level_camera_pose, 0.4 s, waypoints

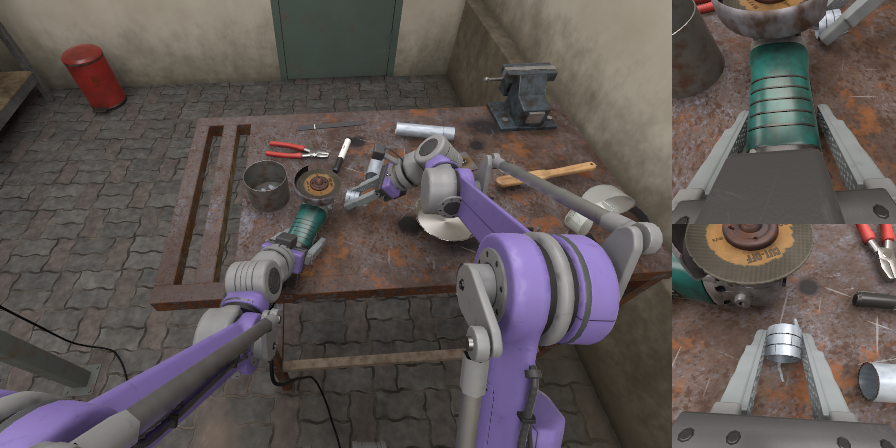R 39 646 556, -67 71 19, 28 1 96, 35. L -71 648 442, 25 60 76, 95 0 -31, 70. Camera 665, 0 80 60, 100 0 0
R510661389433571519528501596035 L482662360525560576595500469070

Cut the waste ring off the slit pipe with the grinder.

R510662389433572518528501596025 L482662360525560576595500469020
